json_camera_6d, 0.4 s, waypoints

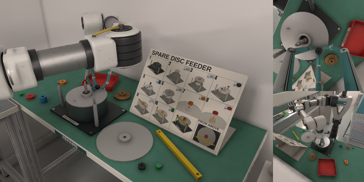R -179 -20 1061, -1 86 51, 52 -43 74, 31, tips 0 -22 200, 19 11 199, -19 11 199. Base. Camera 627, 0 -86 -51
{"arm": {"position": [-0.179, -0.020, 1.061], "rotation": [-0.852, -0.271, 0.448, 0.523, -0.429, 0.736], "gripper": 0.031, "thumb": [0.000, -0.022, 0.200], "index": [0.019, 0.011, 0.199], "middle": [-0.019, 0.011, 0.199]}, "base": [0.000, 0.000, 0.000]}

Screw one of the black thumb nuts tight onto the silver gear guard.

{"arm": {"position": [-0.178, -0.020, 1.061], "rotation": [-0.994, -0.062, 0.090, 0.109, -0.503, 0.857], "gripper": 0.007, "thumb": [0.000, -0.014, 0.199], "index": [0.012, 0.007, 0.198], "middle": [-0.011, 0.006, 0.199]}, "base": [0.000, 0.000, 0.000]}
